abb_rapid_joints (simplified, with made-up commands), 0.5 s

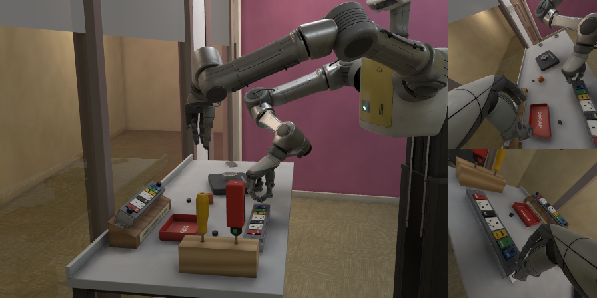R joints 68 29 -97 117 23 -81 105, 532 42 856, 1 -1 -100, 98 18 0, 0, tips 18 42 122, 20 59 124, 6 47 75, -11 44 67. L joints 101 53 -122 62 -11 57 94, 735 202 1093, 0 0 -100, -17 99 0, 53, tips 13 -16 134, 25 -86 135, 7 -85 136, -11 -44 71. Torso joints 757. Base. Camera 879 1396 1325, -16 -96 -21, -99 17 -2
T_ROB_R: MoveAbsJ [67.9,29.2,-96.8,117.1,23.0,-81.4,105.1], v10, fine, tool0;
T_ROB_R: g_MoveTo 0.0;
T_ROB_R: Set_thumb [18.2,41.7,122.1];
T_ROB_R: Set_index [19.8,58.6,124.1];
T_ROB_R: Set_middle [6.4,46.8,74.5];
T_ROB_R: Set_ring [-10.9,44.5,66.5];
T_ROB_L: MoveAbsJ [100.8,53.3,-122.1,62.1,-11.1,57.3,94.1], v10, fine, tool0;
T_ROB_L: g_MoveTo 53.5;
T_ROB_L: Set_thumb [12.9,-15.9,134.2];
T_ROB_L: Set_index [25.5,-85.7,135.5];
T_ROB_L: Set_middle [7.1,-85.5,135.7];
T_ROB_L: Set_ring [-10.7,-43.6,71.5];
Set_torso [756.8];
Set_base [0.0,0.0,0.0];

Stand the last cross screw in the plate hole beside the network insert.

T_ROB_R: MoveAbsJ [68.2,29.1,-97.6,116.6,22.8,-80.7,105.7], v10, fine, tool0;
T_ROB_R: Set_thumb [18.0,43.4,121.1];
T_ROB_R: Set_index [19.8,56.6,123.0];
T_ROB_R: Set_middle [7.2,46.8,75.3];
T_ROB_R: Set_ring [-10.9,44.5,66.4];
T_ROB_L: g_MoveTo 53.7;
T_ROB_L: Set_thumb [13.1,-15.2,134.2];
T_ROB_L: Set_index [25.5,-86.4,135.5];
T_ROB_L: Set_middle [7.1,-85.4,135.7];
T_ROB_L: Set_ring [-10.7,-43.5,70.8];
